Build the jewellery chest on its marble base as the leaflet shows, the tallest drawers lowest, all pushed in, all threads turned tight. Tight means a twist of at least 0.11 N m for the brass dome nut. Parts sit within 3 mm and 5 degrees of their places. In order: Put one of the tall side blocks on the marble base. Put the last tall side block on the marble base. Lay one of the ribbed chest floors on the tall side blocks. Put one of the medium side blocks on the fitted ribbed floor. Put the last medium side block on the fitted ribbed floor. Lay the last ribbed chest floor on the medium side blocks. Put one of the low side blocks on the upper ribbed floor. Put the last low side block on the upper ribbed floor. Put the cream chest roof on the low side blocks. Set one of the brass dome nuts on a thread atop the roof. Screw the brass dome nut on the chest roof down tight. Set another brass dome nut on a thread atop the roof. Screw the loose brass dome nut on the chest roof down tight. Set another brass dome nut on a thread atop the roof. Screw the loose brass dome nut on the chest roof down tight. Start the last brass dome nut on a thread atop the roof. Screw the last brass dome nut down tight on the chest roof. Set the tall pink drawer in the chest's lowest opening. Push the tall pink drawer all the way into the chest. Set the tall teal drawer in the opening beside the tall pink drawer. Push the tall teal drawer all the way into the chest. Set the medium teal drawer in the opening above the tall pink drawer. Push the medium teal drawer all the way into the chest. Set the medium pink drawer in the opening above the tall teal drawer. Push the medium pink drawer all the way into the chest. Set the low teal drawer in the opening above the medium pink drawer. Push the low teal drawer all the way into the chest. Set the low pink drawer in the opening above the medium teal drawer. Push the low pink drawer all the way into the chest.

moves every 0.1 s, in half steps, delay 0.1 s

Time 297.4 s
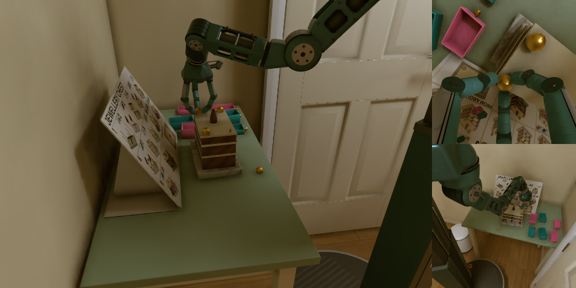C529 R487594476500600499533499406023t500481651i517510652m482510652e555544450

R502504498500388500500
R502504498500414502500t500502501i501501501m504498500
R502502500500458502500
Rt500503501m504498500
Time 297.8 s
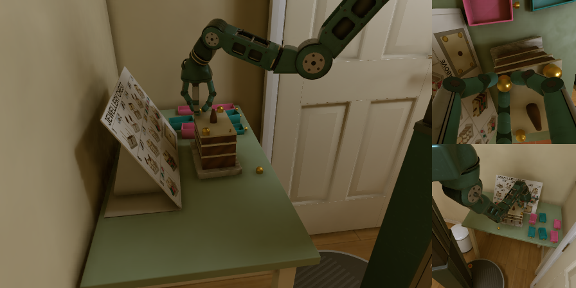C529 R487595476500600500585500448022t500482652i518510652m483510653e564550452

Rt500499500m501500500
R500500500500526500500t500503498i494497497m505497497
R500500502500568500500t500505497i492495496m508495495
R498498504500600500500m507496496
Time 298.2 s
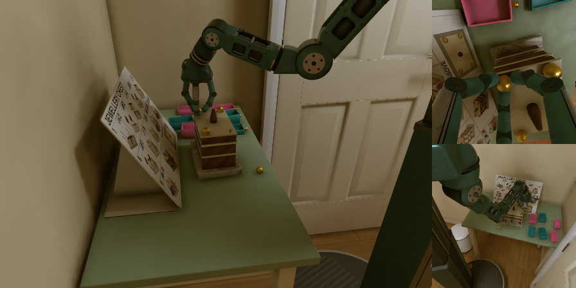C529 R487595476500600499578500438018t500483652i516509651m485509652e564550452

R500496504500610500500t500506498m507496497
R502496504502612500500t500506498i493496497m509494496
R502496502502612498500t500507497i491495496m511493494
R502498502500612498500t500508496i490494495m513492493
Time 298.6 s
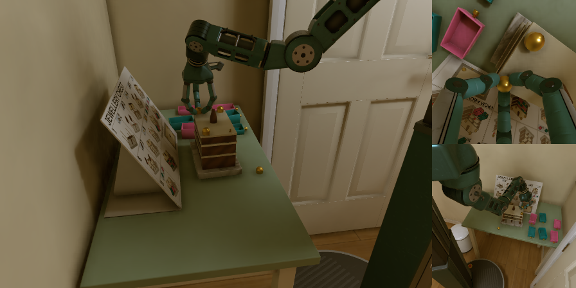C529 R487595476500600500510500400017t500484652i515508651m485509652e556545449

R500500500500612500500t500509496i489493494m515491492
R500498498500588500500t500505498i494497497m507496496
R500498500500544500500t500499500i500500501m499500500
R500498502500488500500t500499500i501501500m499501500
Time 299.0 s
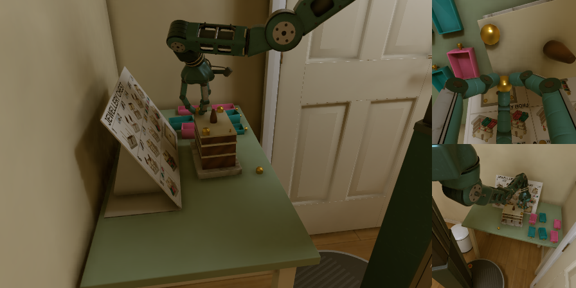C529 R487595476500600500444500417017t500484652i515508651m485508652e543532451

R502496502498432500500t500498500i501501500m498501500
R502496502498398500500t500498500i501501499m498501500
R500498502500388500500
R500500500502388500500
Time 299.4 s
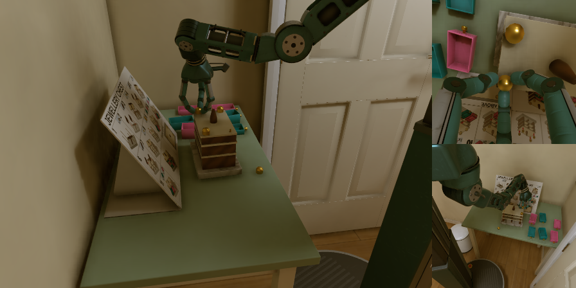C529 R487594477500600499492499400022t500481652i517510652m483510652e549539450

R498502500502388500500
R500502500500390500500i499500500
R502502498500388500500t500499500m499501500
R504502498500414502500t500503501i498499501m504498500
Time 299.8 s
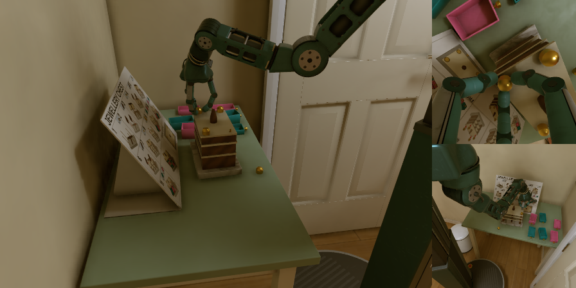C529 R487594476501600500568499426023t500481652i517510651m482510652e561548450

R502502500500456502500i498499501
Rt500504500i498499501
Rt500499500i496498501m500500499
R500502500500526500500i496498500m500500499
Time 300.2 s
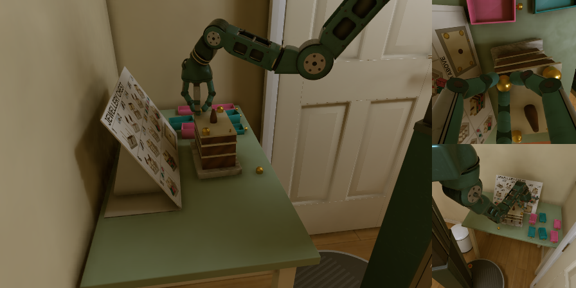C529 R487595476500600500586500450019t500483653i516509653m484509653e565551452

R500500502500570498500t500504498i497498498m504498498
R498496502500600500500t500509497i492495495m510494496
R498496502500612500500t500513494i487492491m516491492
R498496502500614500500t500513494i484491491m518489490
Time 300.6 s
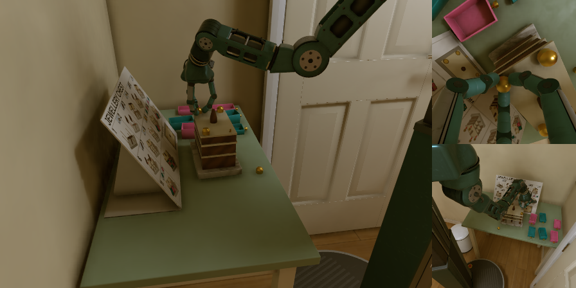C529 R487595476500600499549499413017t500484652i514508652m484509652e561548450

R500496502502612500500
R500496502502612500500
R498498500502614498500i485492491
R498498500502590498500t500506497i492496496m509495496
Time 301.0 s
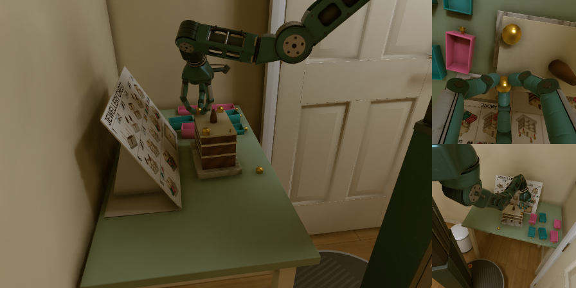C529 R487595476499600499470499405015t500485652i513508652m485509652e549539450

R498498502500546500500t500501500i499500500m500500501
R500496504500488500500t500499500i501500500m499501500
R500496504500432500500t500499500i501501500m498501500
R502496504500400500500t500498499i501500499m498501499
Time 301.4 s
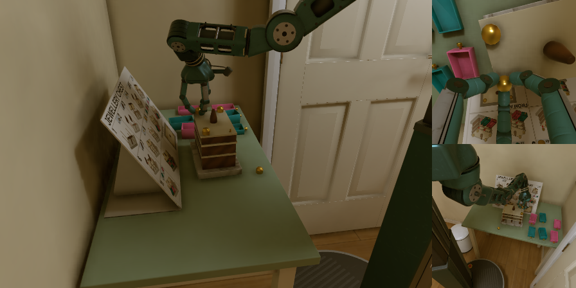C529 R487595476500600500454500411019t500483653i515509653m484509653e543533451

R500496502500388500500t500497499i501501499m498501499
R498498502500388500500t500497500i502501499m498501500
R498500500500388500500
R500502500500388500500
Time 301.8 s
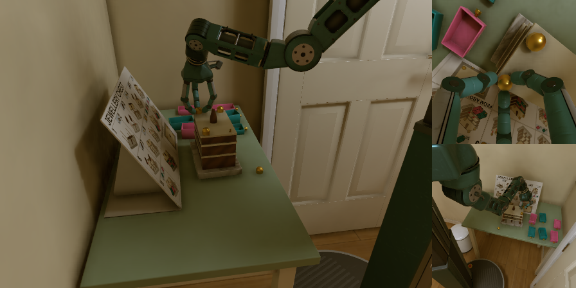C529 R487594477500600499533499406024t500480652i517510652m482511652e555545450

R502504498500388500500
R504504498502414502500t500504500i497498501m504498500
R502502500502458502500
Rt500504500m505497500
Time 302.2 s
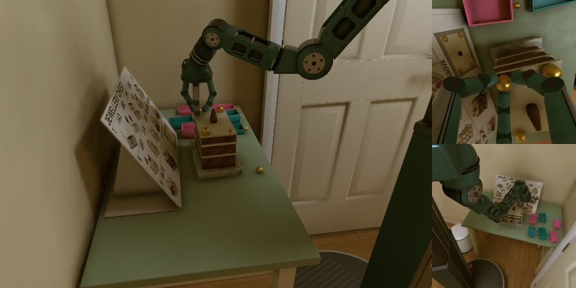C529 R487595476500600500585500448022t500481652i517510652m483510653e564550452

Rt500499500i495497500m505497500
Rt500501500i498499499m502499499
Rt500506498i493496496m507496496
Rt500511495i487493492m513493492
R500500502498524500500i488493493m512493493
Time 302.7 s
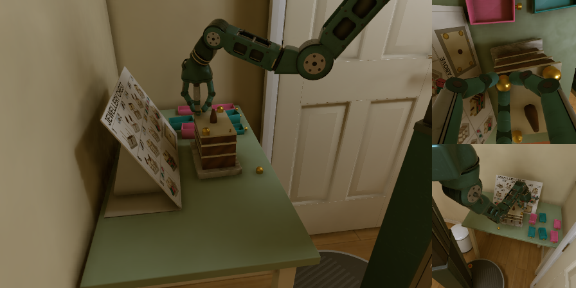C529 R487595476500600500586500449018t500483653i515509653m485509653e565551452

R498498502498568500500t500508496
R498496502500600500500i489494495
R500496502502610500500t500508496i488494494m513493493
R502496502502612500500t500510496i487493493m514492492
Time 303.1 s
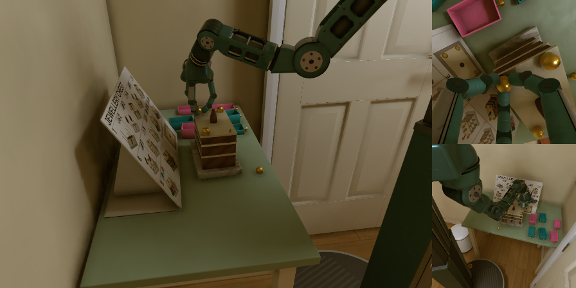C529 R487595476500600499557499418016t500484652i514508652m485508652e561548450

R502496502500614500500t500511495i485492492m516491491
R502498502500612500500i484492491m517491490
R500498500500610500500t500511494i484492491
R500498498502588500500t500506498i492496496m509495496
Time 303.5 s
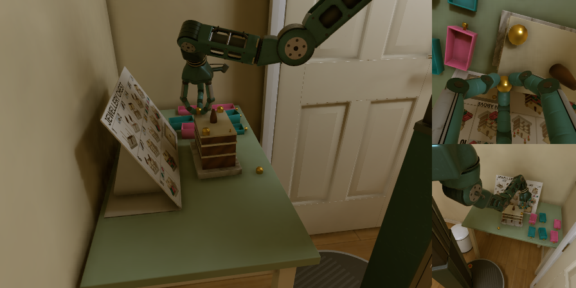C529 R487595476500600499479499402015t500485652i514508652m485508652e549539450

R498498500500544498500t500499500i500500501m500500501
R500498502498488500500i501500500m499501500
R502496504498432500500t500499500i501501500m499501500
R502496502500398500500t500498499i501500499m498501499
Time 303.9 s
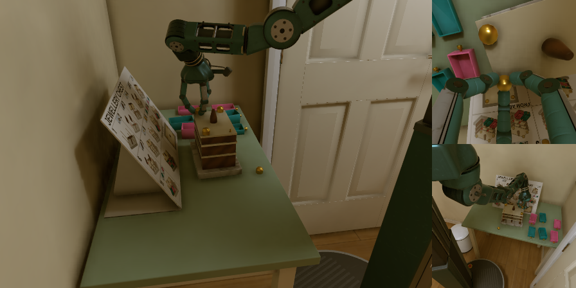C529 R487595476500600500448500415019t500483652i516509653m484509653e543532451

R500498502500388500500i502501499m498501499
R500500500500388500500t500497500m498501499
R498500500500388502500
R500502500500388502500
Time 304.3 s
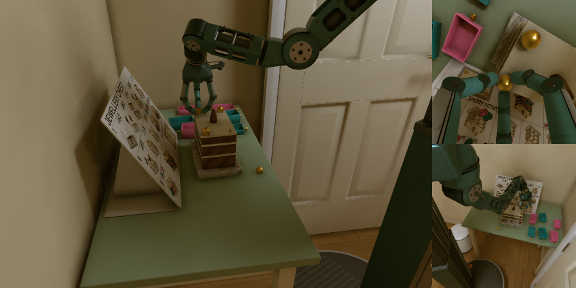C529 R487594477501600499522499403023t500481652i517510652m482510652e555544450

R502504498500388500500t500499500
R504504498502412500500t500504501i497498501m503498501
R502502500502458502500
Rt500504500i496498500m504498500
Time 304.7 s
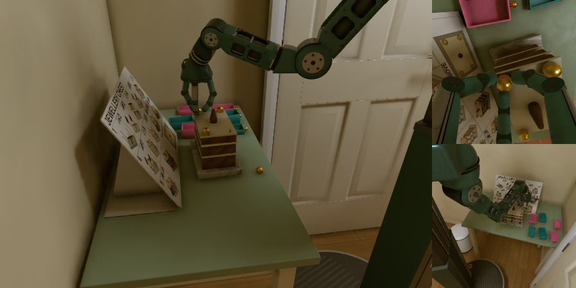C529 R487595476501600500584500445024t500480652i518510652m482511652e564550452

Rt500501500i495497500m505497500
R500500500498526500500t500502499i499499499m501499499
R498498502498568498500t500507497i493496496m507496496
R498498502500600498500t500512495i487493493m513492493
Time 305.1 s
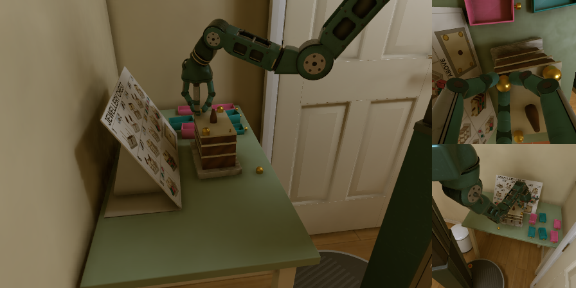C529 R487595476500600500582500443018t500483653i515509653m484509653e565551452

R500498502502610500500t500514493i483490490m517490490
R500496502502612500500
R502496502500612500500m517490490
R502496500500612500500t500512494i485491491
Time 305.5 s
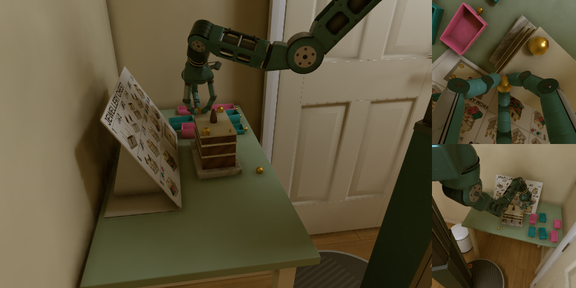C529 R487595476500600499520499402015t500485652i513508652m485509652e555545449

R498498498502612500500
R498498498502588500500t500506497i492495496m509495496
R498498500500546500500t500501500i499500500m500500501
R498498502498488500500t500499500i501500500m499501500
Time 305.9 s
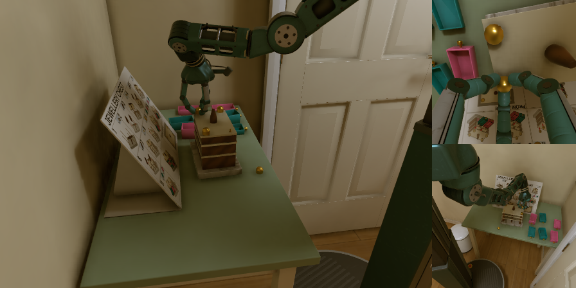C529 R487595476500600500447500415015t500485652i513508652m485509652e543533451

R500496504498432500500t500499500i501501500m499501500
R502496504500398500500t500498499i501501499m498501499
R500498502500388500500t500498499i501501499m497501499
R498500500500388500500t500497500i502501499m497502500
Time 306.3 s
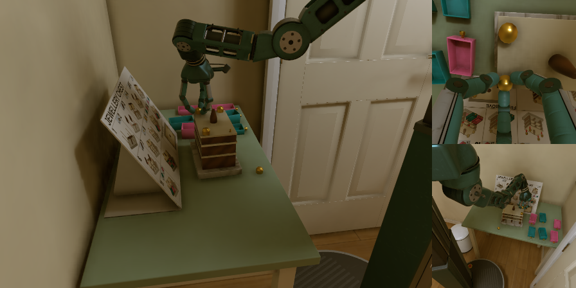C529 R487594477500600499482499402021t500483652i517510653m483510653e549539450

R498500500500388500500t500498500m498501500
R500502500500388502500m499500500
R502504498500388502500t500499500
R504504498500414502500t500504500i497498500m504498500
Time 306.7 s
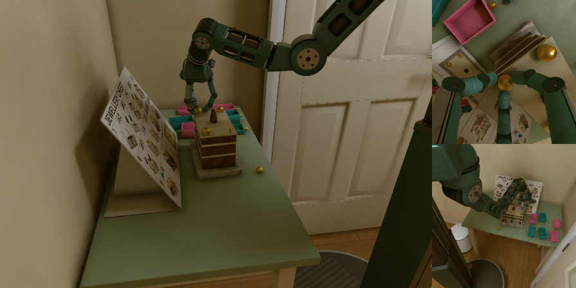C529 R486594476501600499551499414025t500480652i518510652m480511652e561548450

R502502500500456500500
Rm504498500
R500502498500500500500t500499500i497498500m504497500
R500500500500526500500i496498500m501500500
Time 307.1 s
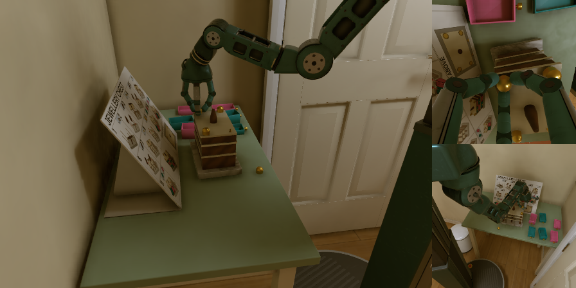C529 R487595476500600500586500449020t500483652i516509652m483510653e565551452

R500498502500570500500t500503499i497499499m503498498
R498496504500600500500t500508497i492495495m509495495
R498498502500610500500t500513494i486492491m516491491
R500496502502612500500t500512494i485492491m517490490
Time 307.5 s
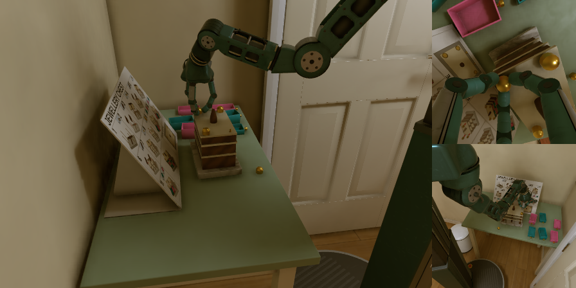C529 R487595476500600499558499418018t500483652i514508652m484509653e561548450

R502496502502612500500
R500496502502614498500
R498498500500614498500
R498498500500588498500t500506497i493496496m508495496
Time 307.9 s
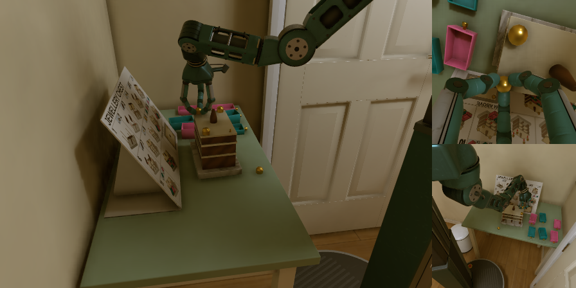C529 R487595476499600499479499402016t500484651i514508651m485509652e549539450

R500498500500544500500t500501500i499500500m500500501
R500496502500488500500t500499500i501500500m499501500
R502496504500434500500t500499500i501501500m498501500
R502496504500398500500t500498499i501501499m498501499
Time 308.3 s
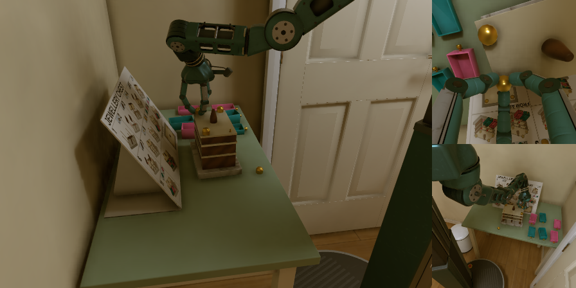C529 R487595476499600500448499415019t500483652i515509652m484509653e544533451

R502498502500388500500m498501500
R498498502500388500500
R498500502500388500500
R500502500502388500500
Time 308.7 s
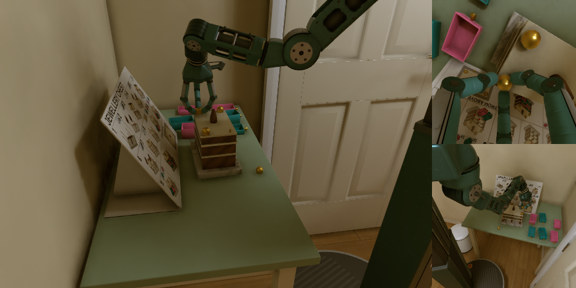C529 R487594476500600499523499403023t500481651i517510651m482510652e556545450

R502504498502388500500
R502504498500414502500t500502501i498499501m504498500
R502502500500458502500
Rt500503501i498499501m504498500
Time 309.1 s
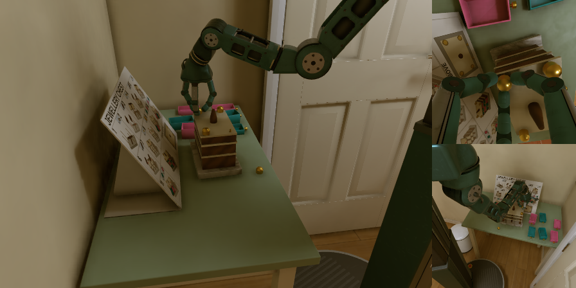C529 R487595476500600500583500445022t500481651i516510651m482510652e564550452

Rt500499500i496498500m499500500
Rt500502499i496498498m504498498
Rt500507497i491495495m510494495
Rt500509496i489494494m513493494
R500500500500524500500
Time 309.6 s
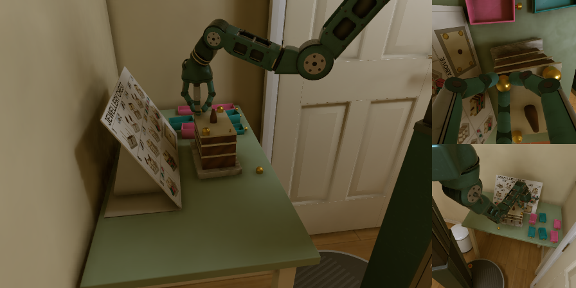C529 R487595476500600500586500449018t500483652i514508652m485509652e565551452

R498496502500568498500
R498496504500600498500
R498496504500610500500t500508496m512493493
R500496502502612502500t500509495i488493493m514492492
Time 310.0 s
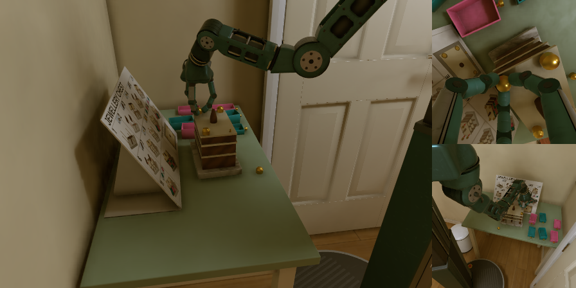C529 R487595476501600499558499418016t500484652i514508652m485509652e561548450

R502496502502612500500t500511495i486492492m515491491
R502496502500612500500m516491491
R500498500500614500500
R500498500502588498500t500506497i493496496m508495496
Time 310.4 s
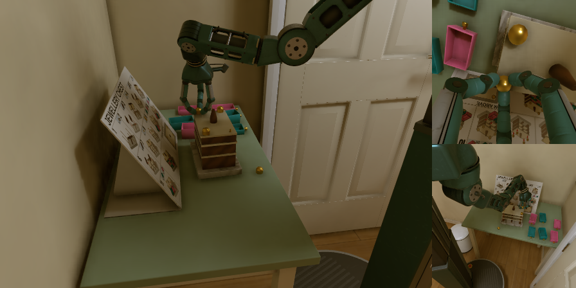C529 R487595476499600499480499402016t500484651i514508652m485508652e549539450

R500498500500544498500t500500499i499500500m499500500
R500496502500488500500t500499500i501500500
R502496504498434500500t500499500i501501500m498501500
R504496504498398500500t500498500i501500499m498501500
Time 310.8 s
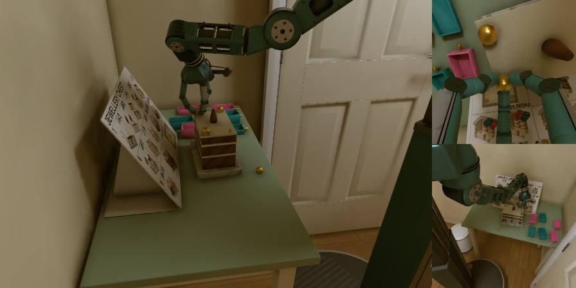C529 R487595476500600500448500415019t500482652i516509652m484509652e543532451

R502498502500388500500
R498500500500388500500t500499500i500500499
R498500500500388500500
R500502500500388502500
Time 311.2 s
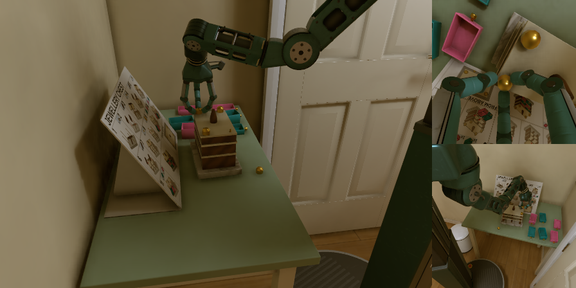C529 R487594476500600499523499403023t500480652i517510652m482510652e555544450

R502504498500388502500
R502504498502414502500t500503501i498499501m504498500
R502502500502458502500
R502500500500490500500t500504501i497498501m504498500
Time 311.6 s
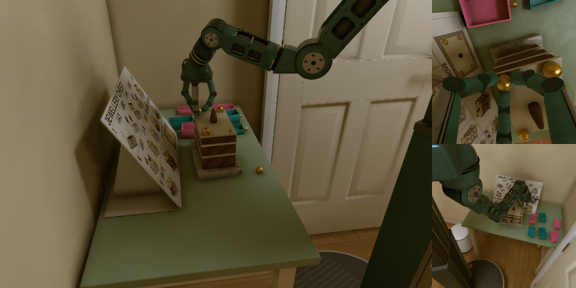C529 R487595476500600500584500445022t500481652i517510652m483510652e564551452

Rt500500499i498499500m500500499
R500500500500526498500t500505497i494497497m507496496
R498500502498568498500t500510495i489493493m513493493
R498498504500600500500
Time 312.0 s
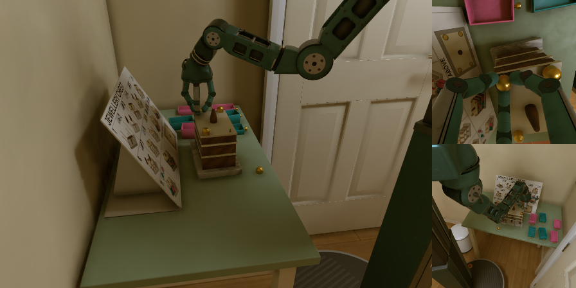C529 R487595476500600500582500443019t500482652i515509653m484509652e564550451

R500496504502610500500t500510496i489494494
R500496502502612500500t500511495i488493493m514492492
R502496502502612500500t500512494i486492492m516491491
R502496502500612500500
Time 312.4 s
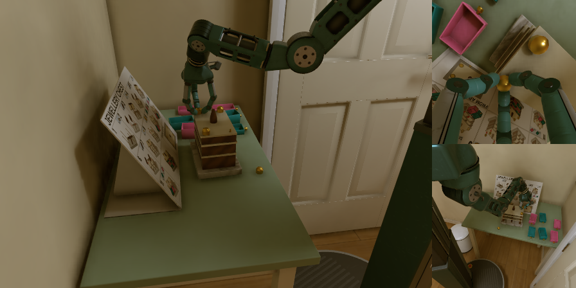C529 R487595476500600499520499402016t500484652i514508652m485508652e555545449

R500498500500612500500
R500498500502588500500t500506497i493496496m508495496
R500498500500544500500t500500501i499500500m499500500
R500498502498488500500t500499500i501500500
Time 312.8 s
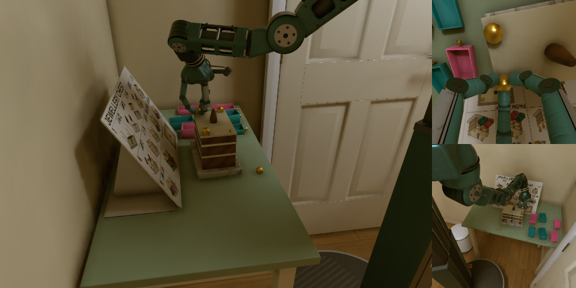C529 R487595476499600500447500415016t500484652i514508652m486508652e543533451

R502496504498432500500t500499500i501501500m498501500
R504496502500400500500t500498499i501501499m498501500
R502498502502388500500t500497500m498501500
R498500500500386500500t500498500m498501500
